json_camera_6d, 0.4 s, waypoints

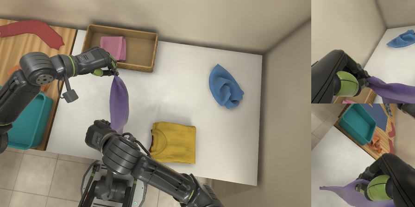R -158 112 571, 9 6 99, -96 -25 11, 0, tips 17 41 125, 22 54 127, 4 49 126, -12 47 122, -27 49 109. L -146 -107 591, 27 17 95, -76 64 10, 0, tips 15 -46 123, 23 -52 126, 3 -49 126, -13 -46 122, -27 -49 109. Base. Camera 897, 0 -19 -98
{"right": {"position": [-0.158, 0.112, 0.571], "rotation": [-0.252, 0.967, -0.037, -0.963, -0.247, 0.108], "gripper": 0.000, "thumb": [0.017, 0.041, 0.125], "index": [0.022, 0.054, 0.127], "middle": [0.004, 0.049, 0.126], "ring": [-0.012, 0.047, 0.122], "little": [-0.027, 0.049, 0.109]}, "left": {"position": [-0.146, -0.107, 0.591], "rotation": [0.590, 0.749, -0.300, -0.762, 0.640, 0.100], "gripper": 0.000, "thumb": [0.015, -0.046, 0.123], "index": [0.023, -0.052, 0.126], "middle": [0.003, -0.049, 0.126], "ring": [-0.013, -0.046, 0.122], "little": [-0.027, -0.049, 0.109]}, "base": [0.000, 0.000, 0.000]}

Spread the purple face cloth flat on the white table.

{"right": {"position": [-0.153, 0.116, 0.567], "rotation": [-0.231, 0.968, -0.099, -0.969, -0.219, 0.117], "gripper": 0.000, "thumb": [0.023, 0.090, 0.091], "index": [0.017, 0.021, 0.109], "middle": [0.005, 0.033, 0.117], "ring": [-0.012, 0.046, 0.122], "little": [-0.027, 0.049, 0.109]}, "left": {"position": [-0.128, -0.101, 0.602], "rotation": [0.544, 0.802, -0.247, -0.802, 0.584, 0.126], "gripper": 0.000, "thumb": [0.023, -0.088, 0.092], "index": [0.017, -0.020, 0.108], "middle": [0.005, -0.034, 0.118], "ring": [-0.013, -0.047, 0.122], "little": [-0.027, -0.050, 0.109]}, "base": [0.000, 0.000, 0.000]}
